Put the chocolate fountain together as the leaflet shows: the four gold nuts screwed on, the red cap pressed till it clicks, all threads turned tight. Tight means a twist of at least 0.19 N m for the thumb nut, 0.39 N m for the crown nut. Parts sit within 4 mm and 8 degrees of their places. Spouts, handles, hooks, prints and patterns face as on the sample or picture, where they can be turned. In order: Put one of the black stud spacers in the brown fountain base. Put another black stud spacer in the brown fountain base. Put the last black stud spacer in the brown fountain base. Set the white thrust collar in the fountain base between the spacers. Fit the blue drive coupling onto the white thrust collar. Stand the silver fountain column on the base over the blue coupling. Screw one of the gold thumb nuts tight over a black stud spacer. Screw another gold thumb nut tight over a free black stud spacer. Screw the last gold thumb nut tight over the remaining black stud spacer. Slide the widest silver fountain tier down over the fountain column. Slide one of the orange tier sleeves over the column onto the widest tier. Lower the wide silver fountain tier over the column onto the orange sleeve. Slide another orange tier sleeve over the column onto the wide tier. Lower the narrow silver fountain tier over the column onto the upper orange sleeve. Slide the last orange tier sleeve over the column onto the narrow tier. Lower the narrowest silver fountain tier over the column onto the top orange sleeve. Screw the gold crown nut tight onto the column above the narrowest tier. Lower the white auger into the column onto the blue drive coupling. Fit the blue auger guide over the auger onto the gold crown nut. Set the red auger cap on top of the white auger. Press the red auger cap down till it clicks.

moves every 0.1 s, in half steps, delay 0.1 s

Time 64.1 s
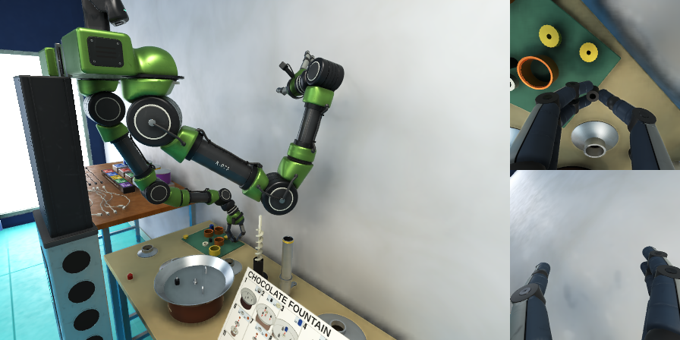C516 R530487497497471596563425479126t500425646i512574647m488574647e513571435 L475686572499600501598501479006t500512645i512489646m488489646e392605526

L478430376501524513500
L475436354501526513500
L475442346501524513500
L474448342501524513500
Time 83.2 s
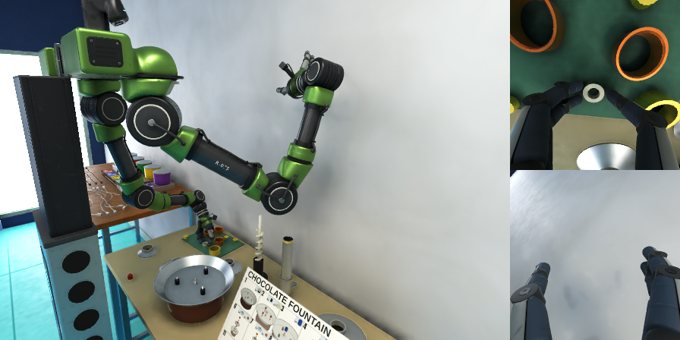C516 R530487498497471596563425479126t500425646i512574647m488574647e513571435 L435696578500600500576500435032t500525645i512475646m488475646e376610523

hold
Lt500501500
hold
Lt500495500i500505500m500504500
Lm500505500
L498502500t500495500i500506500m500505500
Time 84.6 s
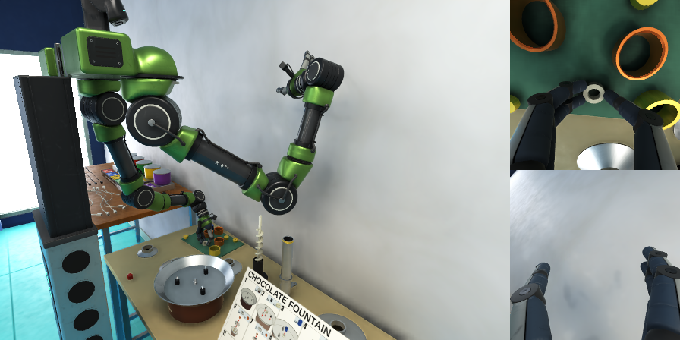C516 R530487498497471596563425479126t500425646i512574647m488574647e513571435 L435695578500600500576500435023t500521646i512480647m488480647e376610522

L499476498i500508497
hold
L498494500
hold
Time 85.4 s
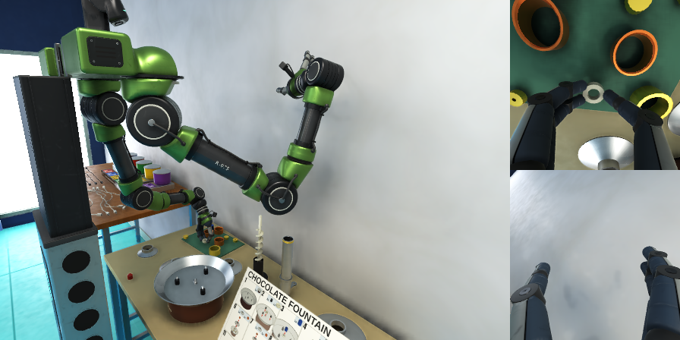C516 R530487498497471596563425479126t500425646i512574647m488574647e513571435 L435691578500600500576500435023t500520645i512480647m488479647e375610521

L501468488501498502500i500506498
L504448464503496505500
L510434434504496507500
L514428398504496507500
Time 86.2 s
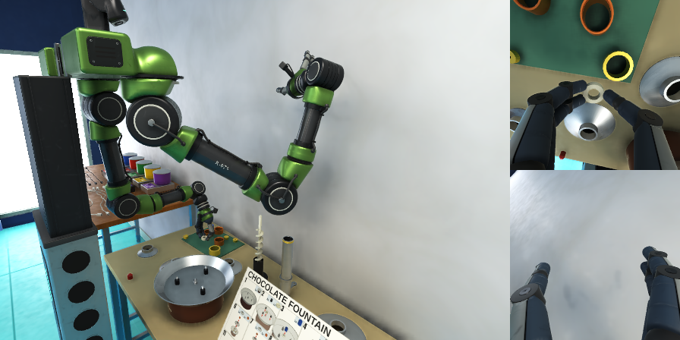C516 R530487497497471596563425479126t500425646i512574647m488574647e513571435 L438675556495600504578507437023t500520645i512480647m488480647e367613507

L513444341498496500500
L511446340496496499500
L509448340495496497500
L510450338493496496500
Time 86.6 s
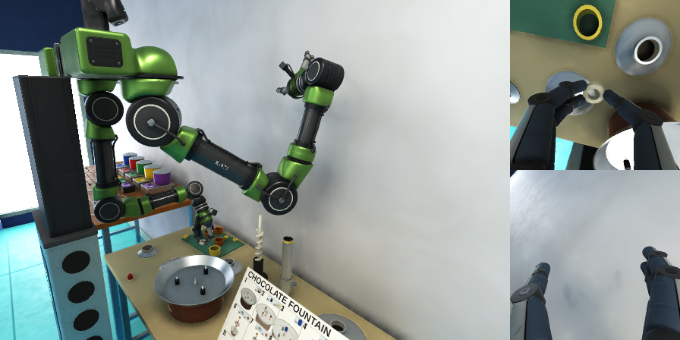C516 R530487497497471596563425479126t500425646i512574647m488574647e513571435 L441667531494600504579507439022t500520645i512481647m488480647e356613498

L508454337493496496500
L508458335491494496500
L508462335491494494500
L507470335491492494500
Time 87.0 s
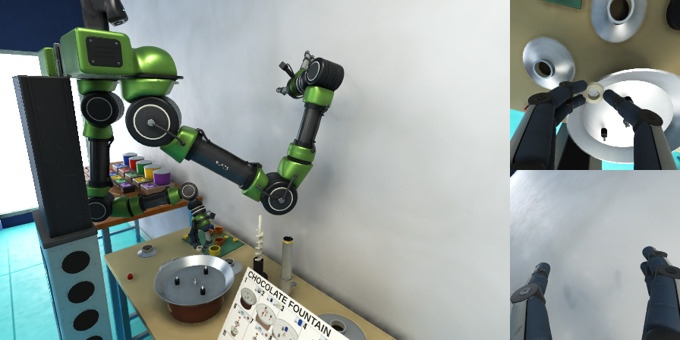C516 R530487497497471596563425479126t500425646i512574647m488574647e513571435 L443660506495600501581504441022t500520645i512481647m488480647e348612498

L506480339494490492500
L504502353498488493500
L503524375499486494500
L502542414499488494500
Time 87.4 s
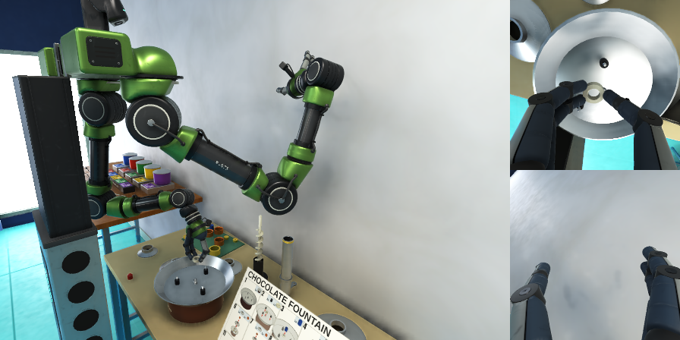C516 R530487497497471596563425479126t500425646i512574647m488574647e513571435 L444657484498600499583501445022t500520645i512481647m488480647e345612504

L501548453
L498538481
hold
L496510499500500500500
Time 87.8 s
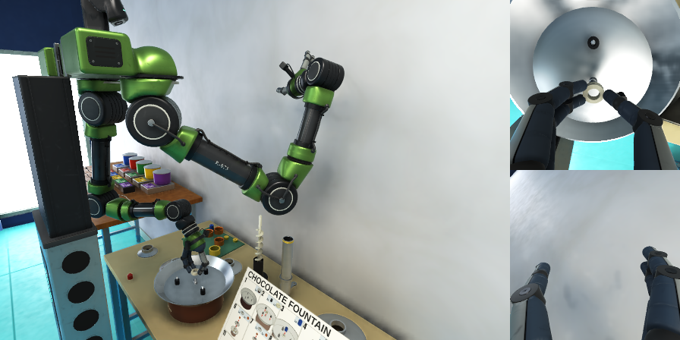C516 R530487497497471596563425479126t500425646i512574647m488574647e513571435 L445664474501600499586499449022t500520645i512481647m488480647e346612506

hold
L498500500
hold
L498500500
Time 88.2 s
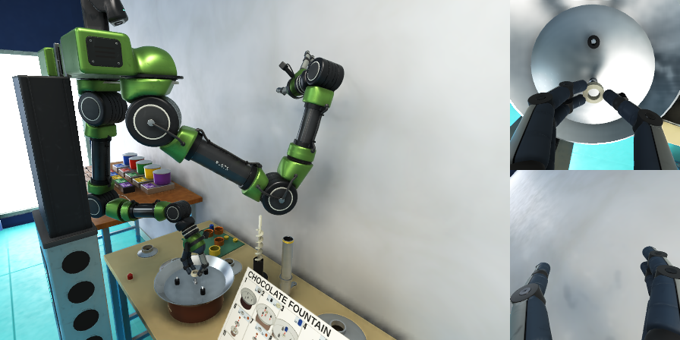C516 R530487497497471596563425479126t500425646i512574647m488574647e513571435 L445665474501600499586499449022t500520645i512481647m488480647e346612506

L498508501
L496516501
L496524501
L496528499
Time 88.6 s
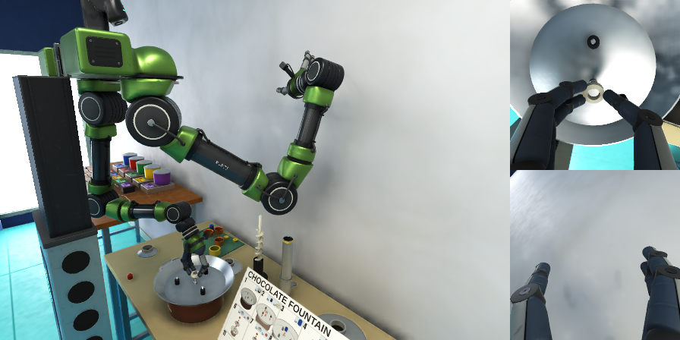C516 R530487497497471596563425479126t500425646i512574647m488574647e513571435 L445666474500600499586499449022t500520645i512481647m488480647e346612506

L498532500
L498532500
L498532500
L498530501
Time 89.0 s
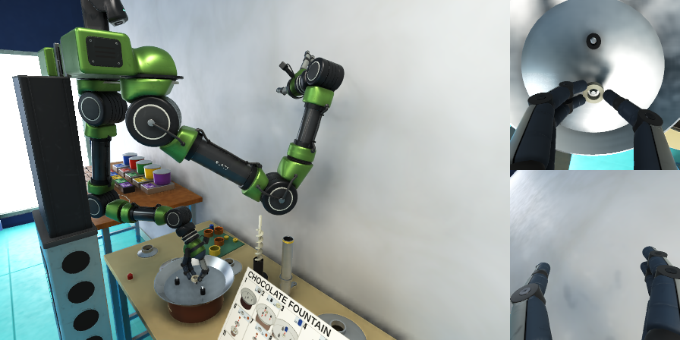C516 R530487497497471596563425479126t500425646i512574647m488574647e513571435 L445671474500600499586499449022t500520645i512481647m488480647e346612506

L498522501
hold
hold
hold
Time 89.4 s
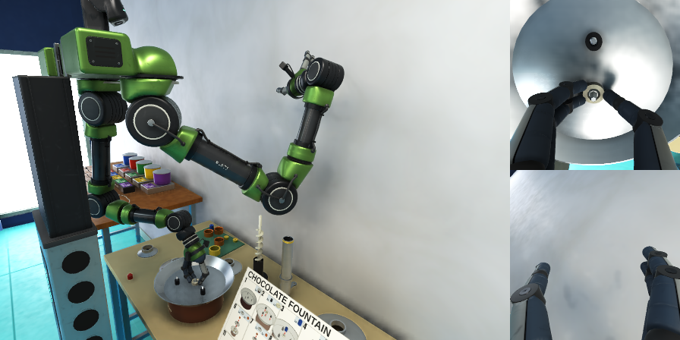C516 R530487497497471596563425479126t500425646i512574647m488574647e513571435 L445674474500600499586499449022t500520645i512481647m488480647e346612506

hold
L498502500t500495499i500504499m500505499
Lt500499500i500501500m500501500
Lt500501500i500498500m500498500
Lt500503500i500497500m500497500
Lt500504500i500495500m500496500
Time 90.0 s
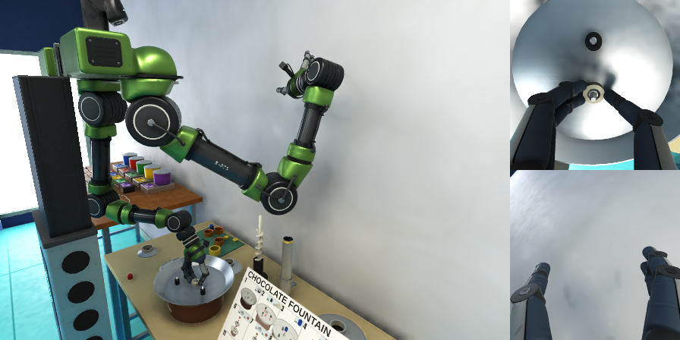C516 R530487497497471596563425479126t500425646i512574647m488574647e513571435 L445674474501600499586499449024t500521646i512480647m488479647e346612506

Lt500505500i500494500m500495500
L496502499i500493500m500494500
Li500494500
Lt500502499i500495500m500495500
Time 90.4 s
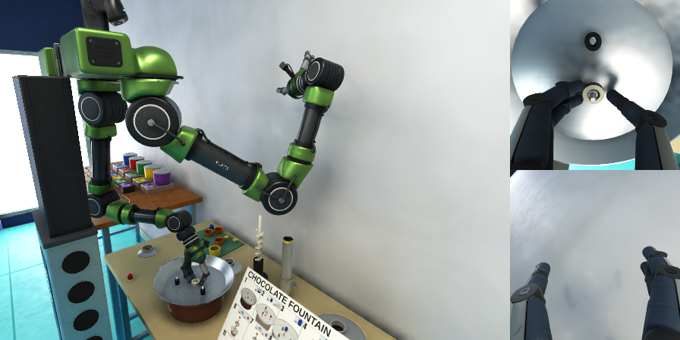C516 R530487497497471596563425479126t500425646i512574647m488574647e513571435 L445675474501600499586499449032t500525646i512477646m488476646e346612506

hold
Lt500501500
Li500498501
L498500501i500499501
L498498501t500499500m500499501
L498488501m500500501
L496470501i500500501m500502500
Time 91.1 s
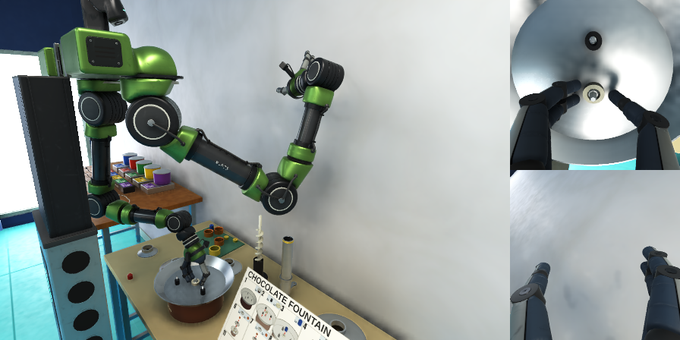C516 R530487497497471596563425479126t500425646i512574647m488574647e513571435 L445675474500600499586499449039t500528646i512473646m488471646e346612506

L497448514498496500500i500501500m500503500
L497424538498486501500i500502500
L496422575498476501500
L495436616500468502500
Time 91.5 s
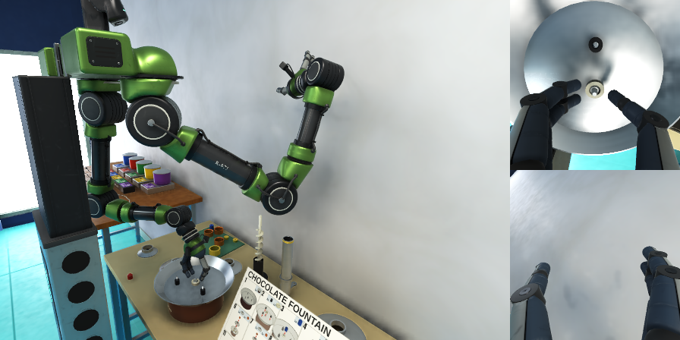C516 R530487497497471596563425479126t500425646i512574647m488574647e513571435 L445670475501600498587499450037t500527645i512472647m488473647e345611506

L494460647501466504500
L492480665503464505500
L492494673503464503500
L491502677505464503500
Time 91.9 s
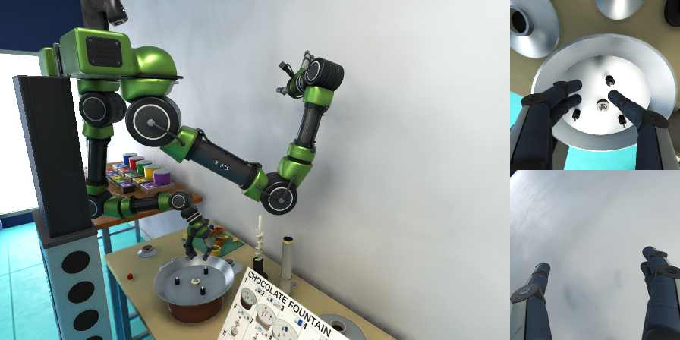C516 R530487497497471596563425479126t500425646i512574647m488574647e513571435 L444660495499600497594500467036t500527645i512474647m488474647e342611502

L491508677506466501500
L489510676506466501500
L488512678506468501500
L488514678506468501500
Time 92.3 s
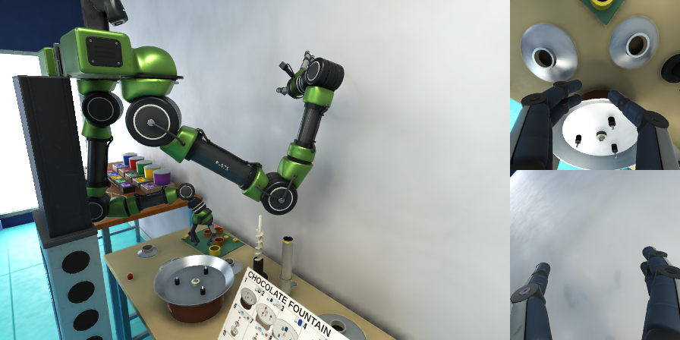C516 R530487497497471596563425479126t500425646i512574647m488574647e513571435 L443661522498600498599502485036t500527645i512474647m488474647e346611496

L488516678506468501500
L488516678504470501500
L488516678504470501500
L486516678504470501500
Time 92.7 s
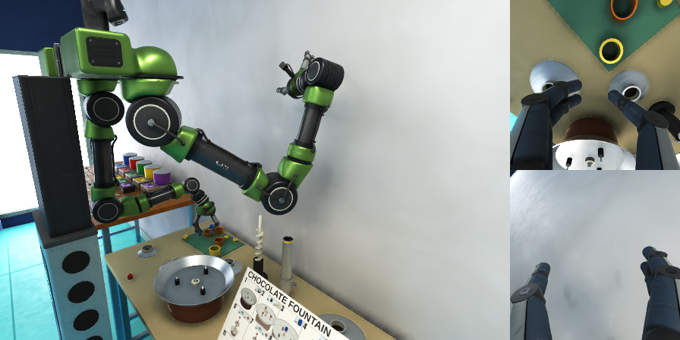C516 R530487497497471596563425479126t500425646i512574647m488574647e513571435 L442663549498600500600502502036t500527645i512474647m488474647e356613498

L486516678504470499500
L486518678504470499500
L486520678504470499500
L487522676502470499500
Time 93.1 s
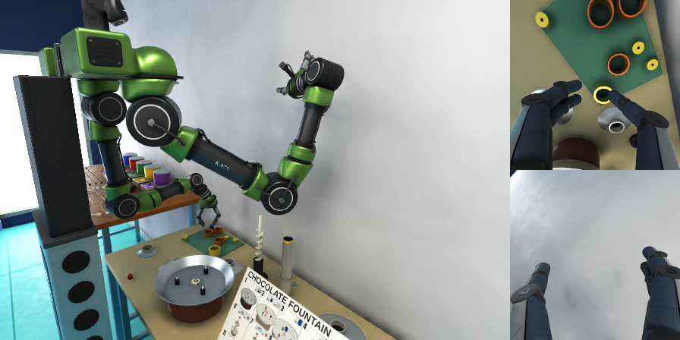C516 R530487498497471596563425479126t500425646i512574647m488574647e513571435 L440666577498600500598502518036t500527645i512474647m488474647e367613508

L487528674502468499500
L486536671503468497500
L488548655503468497500
L488560629500470498500
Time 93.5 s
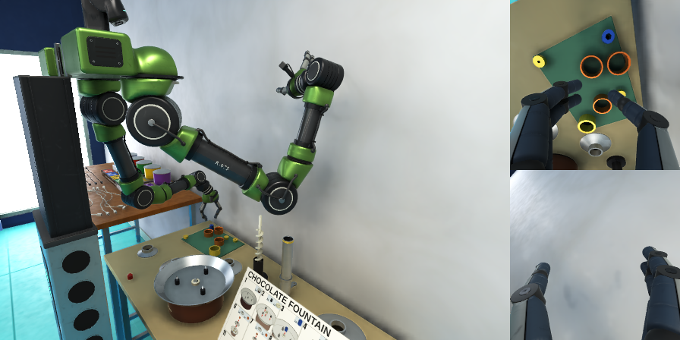C516 R530487498497471596563425479126t500425646i512574647m488574647e513571435 L439670604499600500594501534036t500527645i512474647m488474647e376609525

L490566592500474498500
L493564556
L496550526500490498500
hold
